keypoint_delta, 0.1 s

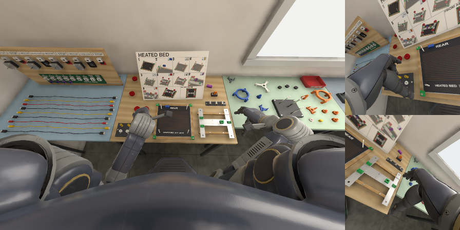R 341 534 228, 0 100 0, 0 0 100, 96, tips 15 -12 123, 21 106 124, 4 106 125, -13 107 122, -28 104 102. L -127 557 249, 1 100 0, 39 0 -92, 71, tips 15 12 123, 15 -104 124, 7 -44 74, -10 -41 66, -21 -39 60. Base. Head 0 63. Camera 685, 0 89 45, 100 0 0

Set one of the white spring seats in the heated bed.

R500500500 L498502499498500506500499497t500494500i500503500m500500500r500500500l500500500 E500500
